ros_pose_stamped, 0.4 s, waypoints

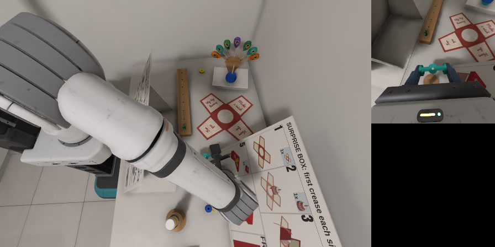R 530 -132 77, -22 61 -76, 94 34 0, 60. Camera 504 -273 636, -6 44 -90, 100 -1 -7
pose: {position: {x: 0.5301, y: -0.1321, z: 0.0774}, orientation: {x: -0.541, y: -0.768, z: -0.196, w: 0.282}}
gripper: {position: 0.0605}

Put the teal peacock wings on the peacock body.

pose: {position: {x: 0.5856, y: 0.0206, z: 0.1014}, orientation: {x: -0.625, y: -0.701, z: -0.229, w: 0.256}}
gripper: {position: 0.0577}
